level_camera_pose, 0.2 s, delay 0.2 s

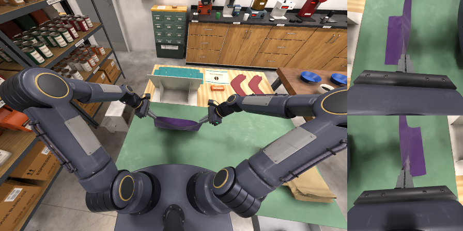R 171 599 374, -56 82 6, 10 0 100, 2. L -120 591 405, 56 83 -6, -10 0 -99, 2. Base. Head 0 55. Camera 1590, 0 82 57, 100 0 0
R543650344444582506510500600002 L470648351556583494490500401002 B500500500 E500500

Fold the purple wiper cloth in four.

R542655336446584505510500600004 L469653344553584494490499401000
